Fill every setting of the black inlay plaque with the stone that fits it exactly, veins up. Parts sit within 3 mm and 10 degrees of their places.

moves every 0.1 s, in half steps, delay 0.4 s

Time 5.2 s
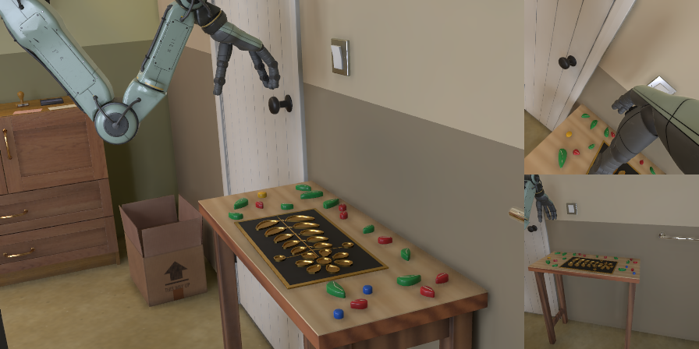C517 R482566658500600500590500544115t519487648i527625649m505626650r484626645e408579635

hold
Rm500498500
Ri497500500m500477498r500488501
Ri495500500m501448482r500451492
Ri493500499m502435455r502429465
Rm502452449r503439437
Rm502478463r503470444
Rm501495485r501494468
Rm501498492
Ri499500500m500500494
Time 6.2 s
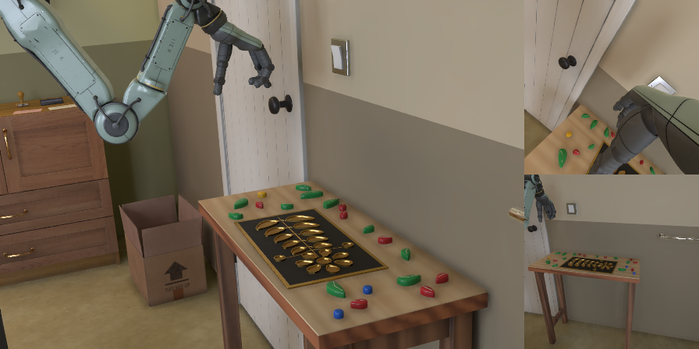C517 R483566658500600500590500544087t519487648i521623649m506564620r484564626e408579635

R496502504500496500500t500503501i500497500
R493506513500492500500t500507501i500494500
R485512530498482498500t500510501i500491500
R475522547496468496500t500511501i500491500
R464530564496456496500t500510500i500490500
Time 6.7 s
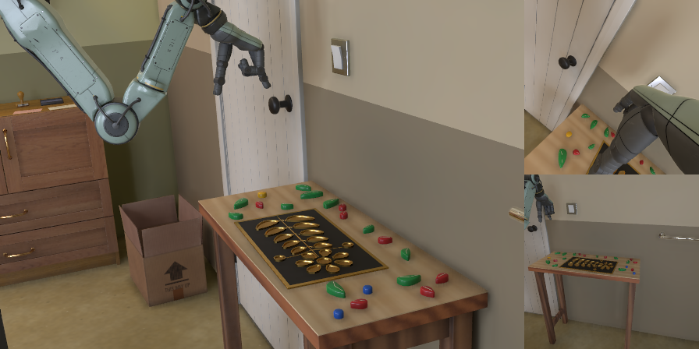C517 R483566658500600500590500544080t520487647i520620650m508552591r486548580e408579635

R455536577496448496500t500511500i500489500
R452538585495444494500t500510500i500489500
R451540587495442494500t500510500i500489500
R450540585497442494500t500510500i500489500
R450542585499440494500t500509500i500489500
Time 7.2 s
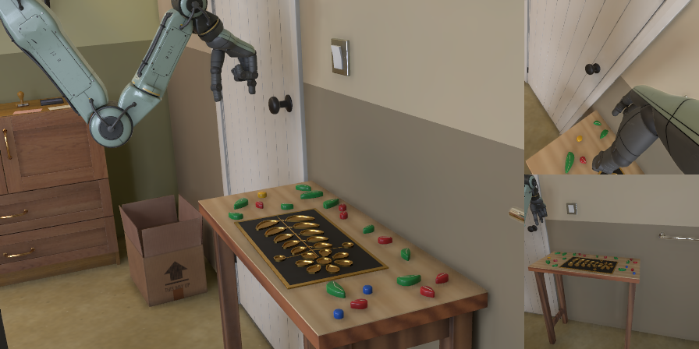C517 R476572670503600497574500568058t520502649i520606650m508553590r486548580e403581637

R452540585499440494500t500509500i500490500
R452540583499442494500t500510500i500495500
R455538575501448494500t500510500i500496500
R462532566501454494500t500503499i500494499r500500499
R473522549502466496500t501515497i502481496m500500497r500500497
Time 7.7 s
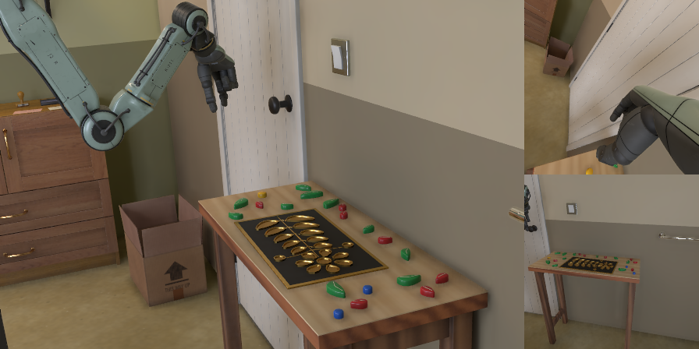C517 R464582692510599496531501595037t520515649i520591650m508553590r486548580e395584643

R483514528502480498500t500501500i500499500m500500501r501500500
R491506513502490500500t500504500i500499500m500500501
R498502504t499496501i498510502r500500502
hold
hold
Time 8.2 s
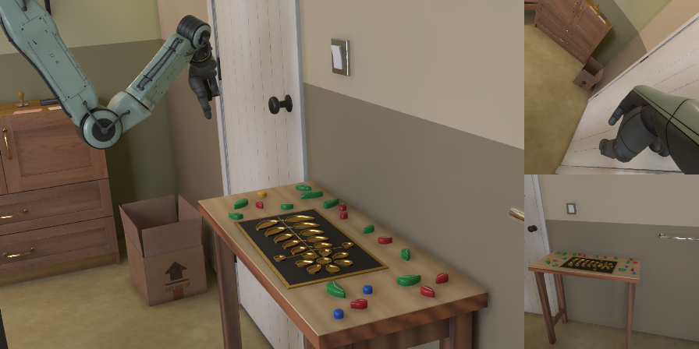C517 R453592712517598502484501599013t520531648i521575648m508552588r486548578e392584648

Ri500502500
B500500498
B500500494
B500500487
B500500480
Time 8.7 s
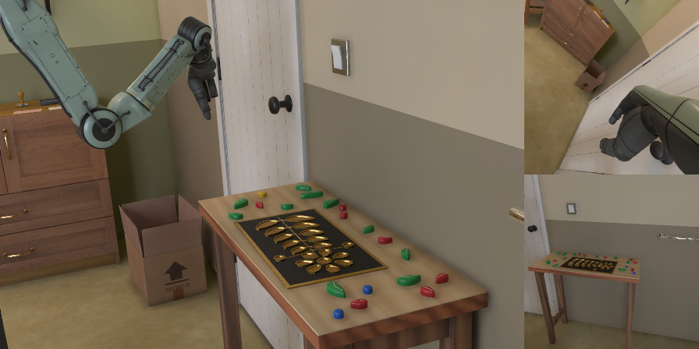C517 R452592713517598503481500598020t519529648i520583650m508553590r487548580e392584648

B500500474
B500500469
R500500498 B500500463
B500500458
R502500498 B500500453
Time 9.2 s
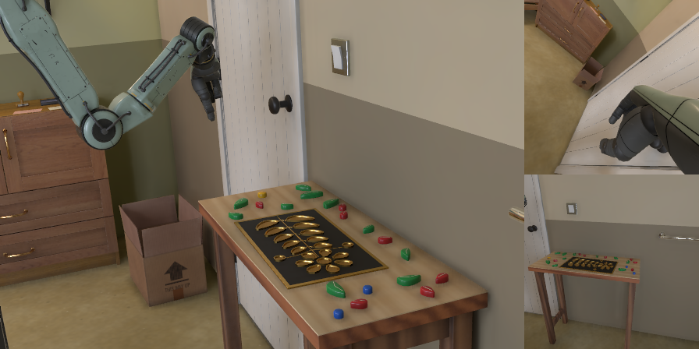C517 R455592709517598502485500599020t519529648i520584650m508553590r487548580e393584646

B500500449
B500500445
B500500442
B500500439
B500500436
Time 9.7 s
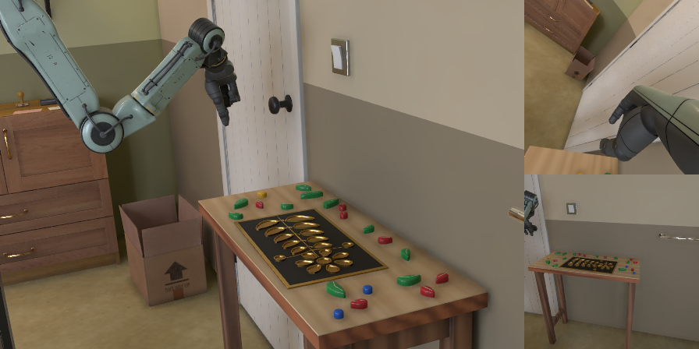C517 R467592690517598500500500600020t519529648i520584650m508553590r487548580e396584638

B500500434
B500500433
B500500432
B500500433
B500500433
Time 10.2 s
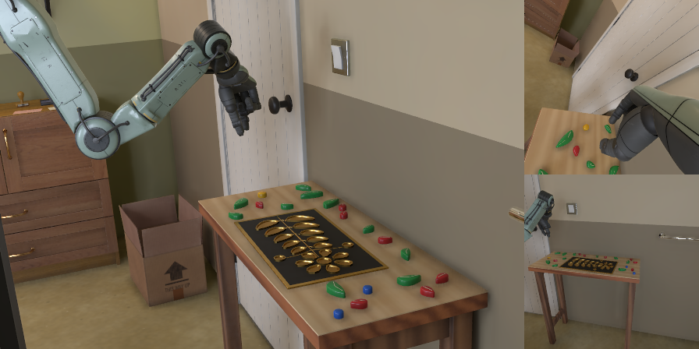C517 R480592659517598496522500597020t519529648i520584650m508553590r487548580e399584624

B500500435
B500500436
B500500438
B500500441
B500500445
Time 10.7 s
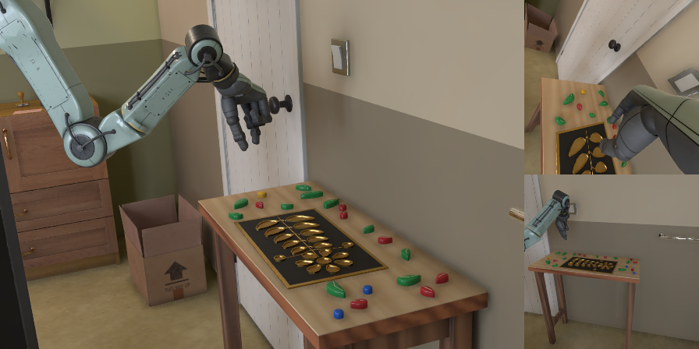C517 R485592617515598491549500587020t519529648i520584650m508553590r487548580e398584609

B500500449
B500500454
B500500458
B500500463
B500500469
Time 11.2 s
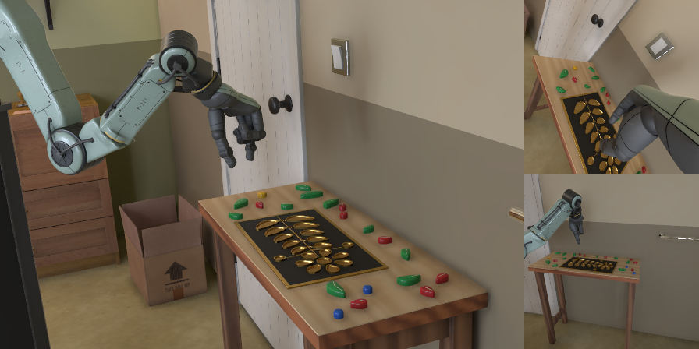C517 R480592584513598488568500574020t519529648i520584650m508553590r487548580e393584595

B500500475
R501500503 B500500480
B500500487
B500500493
B503500498
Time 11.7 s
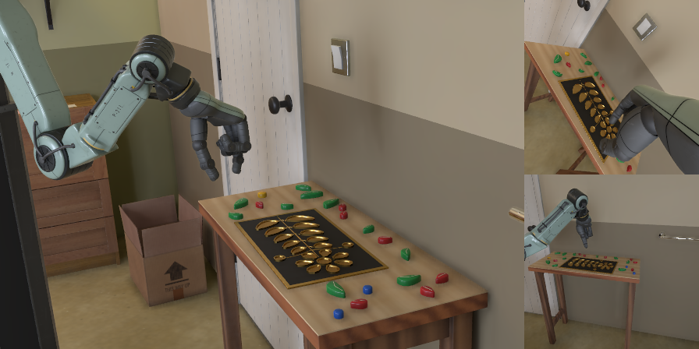C517 R474592565511598487577500564020t519529648i520584650m508553590r487548580e389584587

B512500500
B524500501
B535500501
B544500501
B550500501
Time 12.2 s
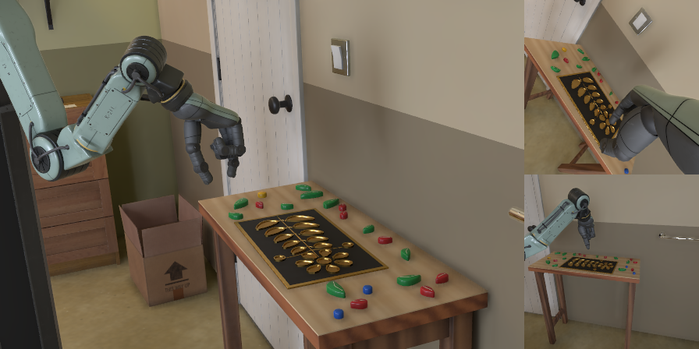C517 R472592559510598486580500560020t519529648i520584650m508553590r487548580e387584584

R502500501 B553500501
B553500500
B550500500
B544500500
B535500500
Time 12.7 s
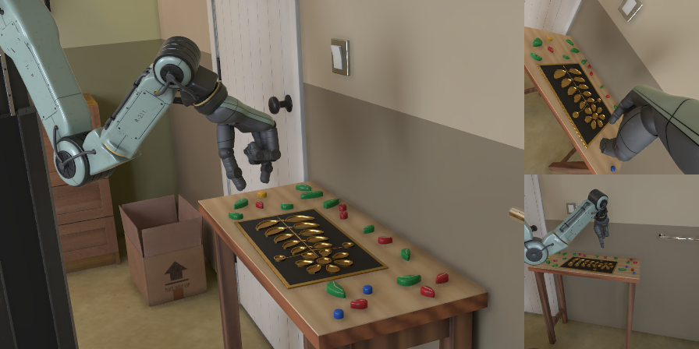C517 R491592545510598486580500560020t519529648i520584650m508553590r487548580e404585572

B523500500
B511500500
hold
hold
hold
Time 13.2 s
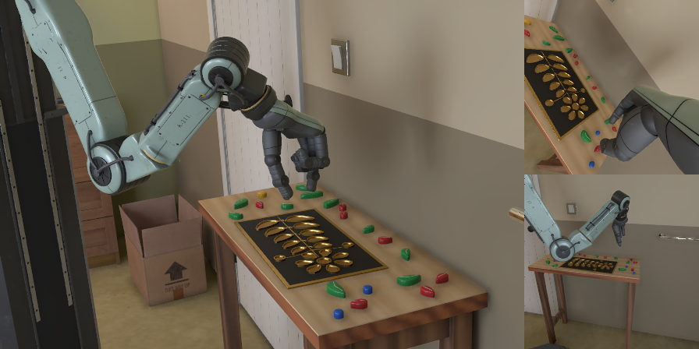C517 R510593530510599486580500560020t519529648i520584650m508553590r487548580e424584556

hold
hold
E509500
E530501
E560502
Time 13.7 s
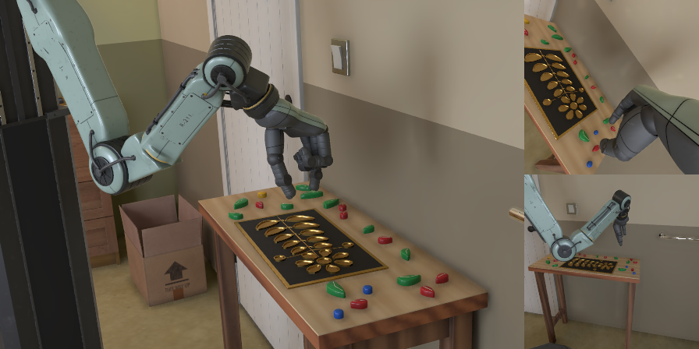C517 R511592529510598486580500560020t519529648i520584650m508553590r487548580e426584555

E592504
E619505
E639505
E652506
E655506
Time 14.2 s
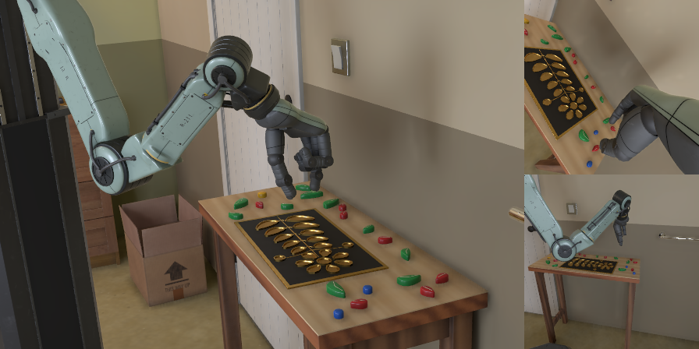C517 R511592529510598486580500560020t519529648i520584650m508553590r487548580e426584555

E649506
E633505
E608504
E577503
E544501
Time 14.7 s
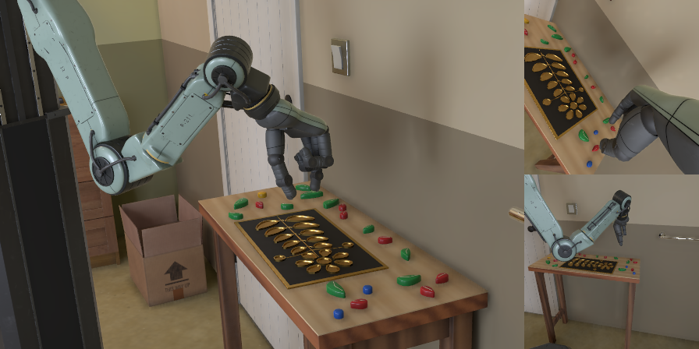C517 R511592529510598486580500560020t519529648i520584650m508553590r487548580e426584555

hold
hold
hold
hold
hold
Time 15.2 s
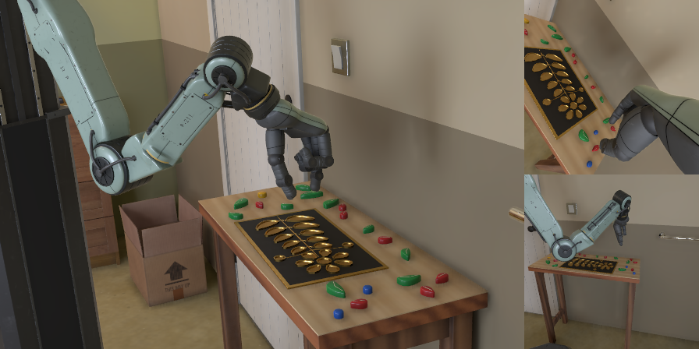C517 R511592529510598486580500560020t519529648i520584650m508553590r487548580e426584555

hold
R503508495502502500500t500502500i500498500
R507522487501504502500t500505499i500495499m500500499r500500499
R514544475503508503500t500501500i500499500m500500499
R521564464505510503500t500505499i500495499
R527584453507514504500t501511498i501489498m500500497r500500497
R531596446509516504500t500500501i500499500m500500501r500500501
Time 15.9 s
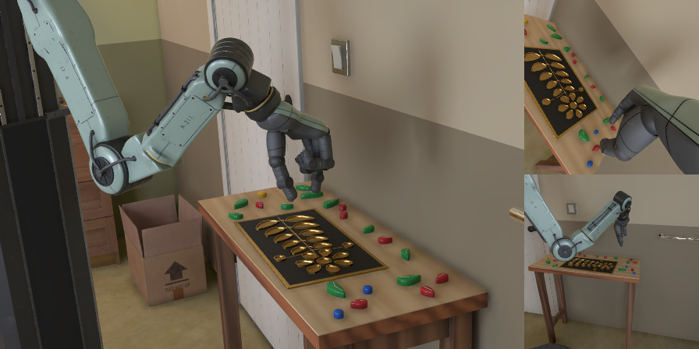C517 R511594529510599487580500560019t519529648i520583650m508553590r487548580e426584555

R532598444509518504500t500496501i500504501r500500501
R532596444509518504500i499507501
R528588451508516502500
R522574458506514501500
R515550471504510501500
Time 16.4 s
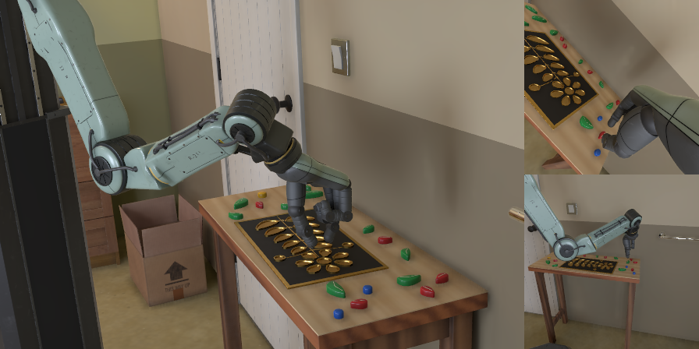C517 R518615517503600493587500549009t520536648i521576649m508552588r487548579e427584552

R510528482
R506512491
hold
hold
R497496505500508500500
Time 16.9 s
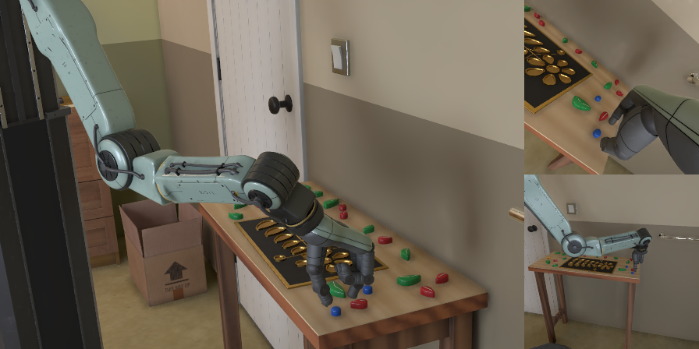C517 R523634507499600500592500539016t520531648i520581650m508553590r487548580e432579545

R496492509500518500500
R492488519500532500500
R487484530500546500500
R484490533500554500500
R484498535500556500500
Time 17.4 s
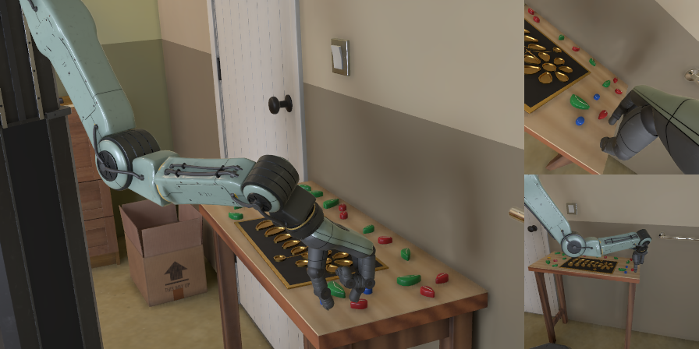C517 R524635506500600500594500534016t520531648i520581650m508553590r487548580e432579545

R486506534500556500500
R486510532500554500500
R488510526498542500500
R492508517498526500500
R496504507500512500500
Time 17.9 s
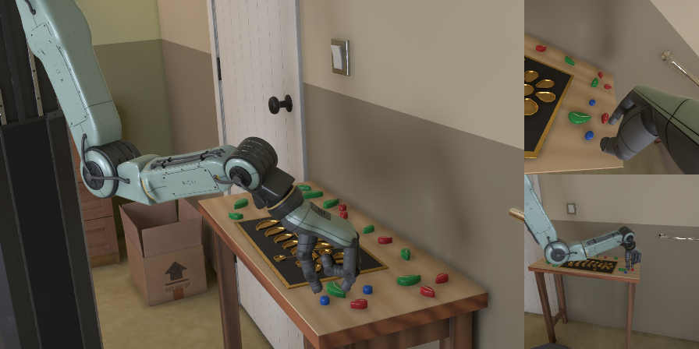C517 R520633513500600500600500493016t520531648i520581650m508553590r487548580e420587559

hold
hold
R500504500500496500500
R500508502500494500500
R497514503501492502500
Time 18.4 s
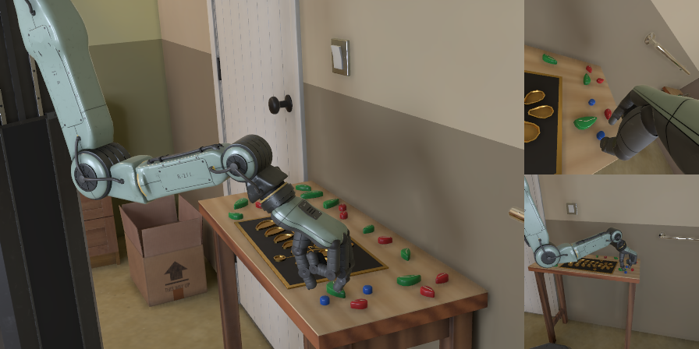C517 R518635519501600500592499461016t520531648i520581650m508553590r487548580e413590567

R497520503501488502500
R500522502500490500500
R500520500
R498516501500498500500
R500510502
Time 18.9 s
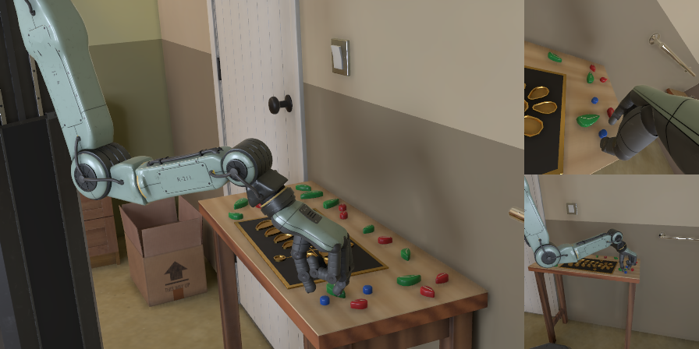C517 R517637519499600500594501466016t520531648i520581650m508553590r487548580e413590567

R500504500
hold
Ri500502501
Ri499502501
hold
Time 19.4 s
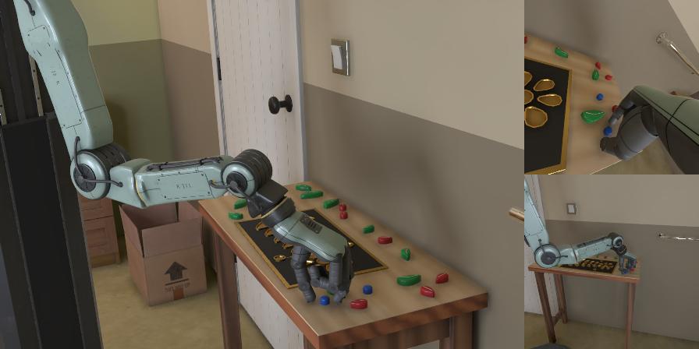C517 R517641520500600500595500469016t520531648i520580649m508553590r487548580e413590567

R500506498
R500510498
R499512498
R498514500i499504500
R500500500
Ri499505501
R502502499500500500500i500502500
Ri500500501
hold
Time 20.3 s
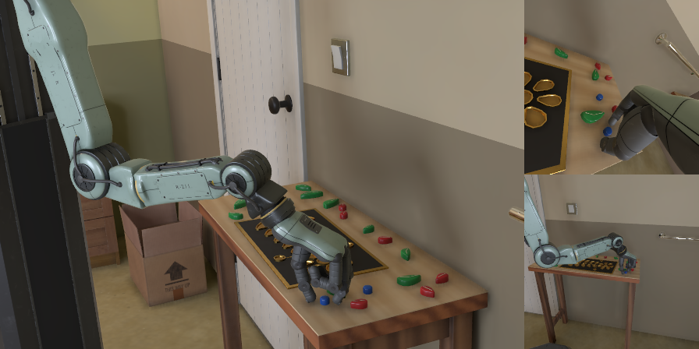C517 R518641520500600500595499469016t520531648i520580650m508552590r487548580e413590567

hold
R498502500t500503500i500497499
Rt500505500i501494499
Ri501493499
Rt500504500
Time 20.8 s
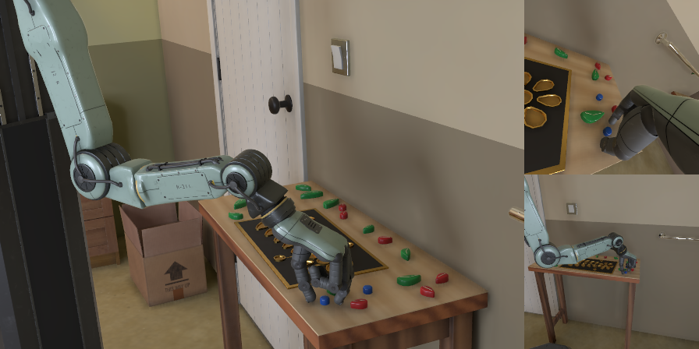C517 R518641520500600500595500469017t520531648i520582651m508552590r487548580e413590567

Rt500503500i500496500
R500502500t500503500i500497500
Rt500504500i500496500
Rt500504500i501496500
Rt500504500i501495500
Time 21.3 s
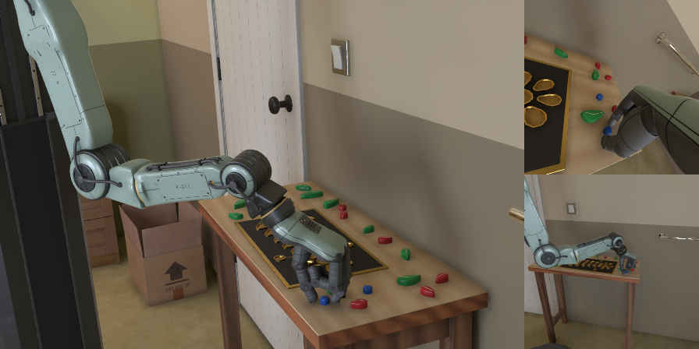C517 R517641520500600500595500469010t520535648i521577650m508552590r487548580e413590567

Rt499500500i500499500
Rt500504498i500495498m500500498r500500499
Rt501507497i501492497m500499496r500500496
R500498500t501507498i501493498
R500486500m500500496r500500496
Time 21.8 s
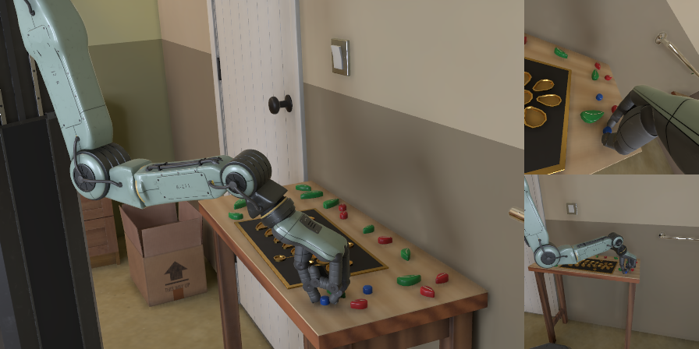C517 R517641519500600500595500469004t520540649i521573651m508552590r487548580e413590567

R500470500500502500500m500500496r500500497
R500454502m500500496r500500497
R494454515500506500500t501507498m500500496r500501497
R488464532500514500500m500500496r500501497
R479480555502522500500
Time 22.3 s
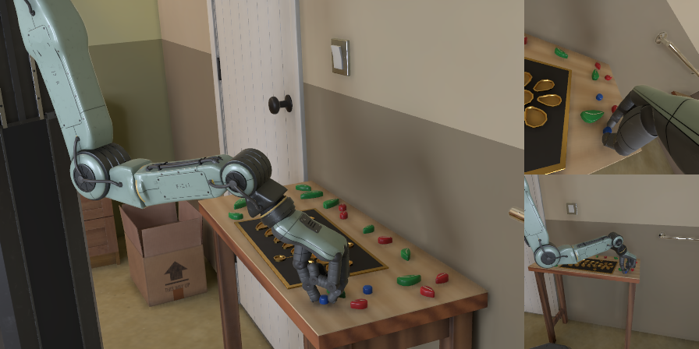C517 R517641520500600500595500469002t520540648i521572650m508552586r487549576e413590567

R470492575500530500500m500500496r500501497
R463500590500536502500
R464502594500540502500
R464504594502540500500m500501498r500501498
R464510594502538500500
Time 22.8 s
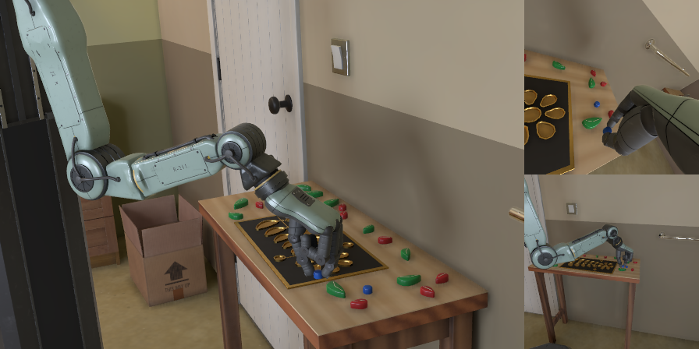C517 R515630526500600500591500459002t520541648i521572650m508552580r487550571e409591570

R464514590501538502500
R468518583501534502500
R473520570502530500500
R480518549501520502500
R489512528501510502500
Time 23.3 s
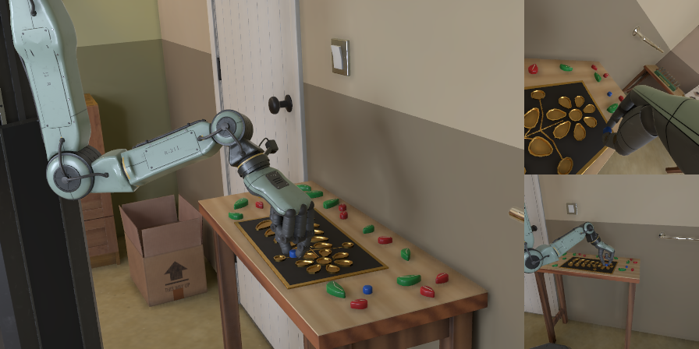C517 R504631552501600500570500429003t520541648i521572650m508553576r486551568e396593578

hold
R500502502
hold
hold
R502504500
